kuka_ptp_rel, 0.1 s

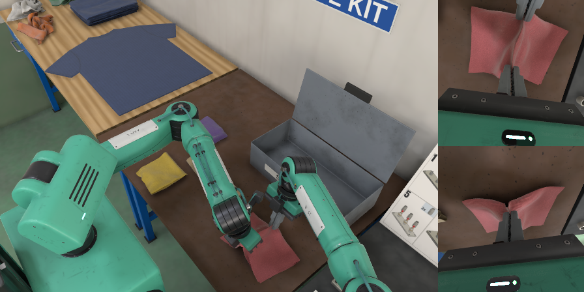R joints 92 31 -92 96 -72 96 -113, 533 -108 72, -31 0 -95, 0 -100 0, 2. L joints 90 3 -89 113 72 -97 109, 435 -104 75, 32 0 -95, 0 -100 0, 3. Torso joints 509. Base. Camera 49 -481 1012, 43 55 -71, 78 -63 -2

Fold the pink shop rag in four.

R: PTP_REL {A1 0.80, A2 -0.28, A3 0.61, A4 -0.14, A5 0.86, A6 0.83, A7 0.44}
R: GRIP(0.0)
L: PTP_REL {A1 1.07, A2 0.35, A3 0.93, A4 0.26, A5 1.36, A6 -0.46, A7 -0.17}
L: GRIP(0.0)
